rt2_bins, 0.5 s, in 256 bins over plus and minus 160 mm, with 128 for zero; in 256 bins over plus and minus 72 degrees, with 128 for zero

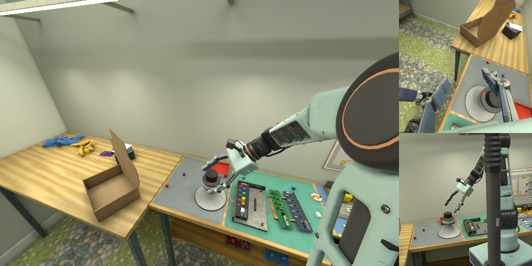R 433 121 251, 5 71 -71, 91 25 32, 84. Camera 11 140 673, 88 4 -47, 5 -100 0

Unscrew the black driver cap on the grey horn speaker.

0 160 121 120 98 119 149 100
